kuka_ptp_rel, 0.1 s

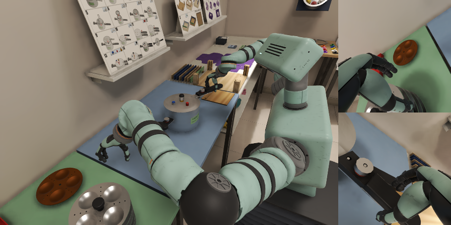R joints 138 98 -120 133 -137 89 -114, 469 -323 155, 0 0 -100, 87 -49 0, 54, tips 13 6 105, 18 73 105, 3 73 105. L joints 135 96 -112 110 -124 83 -139, 542 384 217, 0 0 -100, -91 -41 0, 59, tips 12 -4 104, 18 -75 105, 3 -76 105. Torso joints 165. Base. Camera 151 667 685, 44 -70 -56, -87 -50 -5

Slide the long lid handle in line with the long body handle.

R: GRIP(44.4)
R: SET_thumb({thumb_x 0.0, thumb_y 1.5, thumb_z 0.0})
R: SET_index({index_x 0.0, index_y -1.5, index_z 0.0})
R: SET_middle({middle_x 0.0, middle_y -1.0, middle_z 0.0})
L: GRIP(59.3)
